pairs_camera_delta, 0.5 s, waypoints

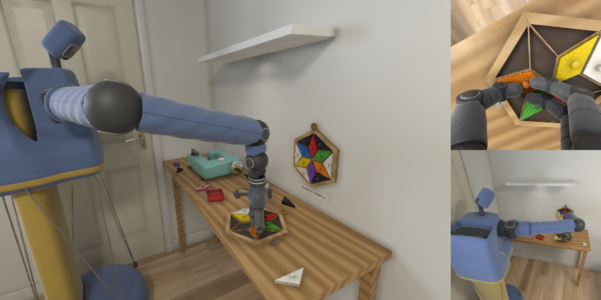R 121 288 853, 6 96 28, 3 -28 96, 9, tips 0 -18 159, 15 16 161, -15 12 159. Base. Camera 1355, -4 -96 -27

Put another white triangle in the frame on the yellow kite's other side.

position x=+0 y=-5 z=-3 grip=+9 thumb thumb_x=+0 thumb_y=-3 thumb_z=-1 index index_x=+0 index_y=+4 index_z=-1 middle middle_x=+0 middle_y=+7 middle_z=+1 | base forward=+0 left=+0 turn_left=+0.0
